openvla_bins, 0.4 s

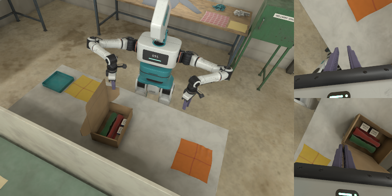R -247 -80 1439, -7 65 76, 5 76 -65, 6. L 286 63 1431, -7 65 75, -67 53 -52, 30. Base. Camera 1327, 7 -65 -75

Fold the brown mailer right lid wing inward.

127 136 121 124 161 165 15 128 128 128 128 128 128 59 128 128 128
